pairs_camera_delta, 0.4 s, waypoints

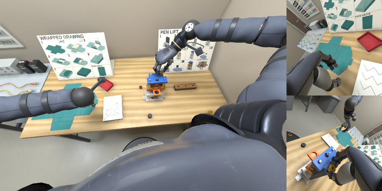R 100 -134 569, -6 48 87, -91 33 -24, 17, tips 16 29 124, 24 62 125, 7 60 125, -10 43 56, -22 42 51. L -291 42 562, 0 49 87, 85 46 -26, 30, tips 15 -24 124, 24 -70 125, 6 -69 125, -10 -40 67, -21 -39 60. Base. Head -21 61. Camera 642, 0 -49 -87

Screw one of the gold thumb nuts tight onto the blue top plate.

R: position x=+1 y=+0 z=+1 rotation rx=+0.6 ry=+11.4 rz=+20.8 grip=-15 thumb thumb_x=+1 thumb_y=+20 thumb_z=-7 index index_x=-1 index_y=-9 index_z=-3 middle middle_x=-1 middle_y=-11 middle_z=-5 ring ring_x=+0 ring_y=+0 ring_z=+0 little little_x=+1 little_y=-1 little_z=+1 | L: position x=+0 y=+0 z=+0 rotation rx=+0.0 ry=-0.1 rz=+0.0 grip=+1 thumb thumb_x=+1 thumb_y=+1 thumb_z=+0 index index_x=+0 index_y=+0 index_z=+0 middle middle_x=-1 middle_y=+0 middle_z=+0 ring ring_x=+0 ring_y=+0 ring_z=+0 little little_x=+0 little_y=+0 little_z=+0 | base forward=+0 left=+0 turn_left=+0.0 | head pan=+0.1 tilt=+0.0
